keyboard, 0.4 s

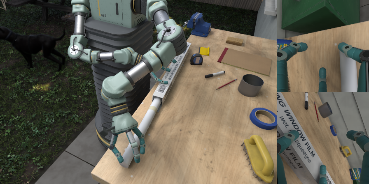R 166 601 851, 94 25 -22, -7 -48 -87, 113, tips 0 -64 147, 55 32 146, -56 33 146. L -13 612 365, 30 69 -66, -93 37 -3, 75, tips 0 46 147, 39 -23 146, -39 -23 146. Camera 693, 1 66 75, 100 -1 0

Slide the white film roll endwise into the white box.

R> z6 L> a3 f21 s8
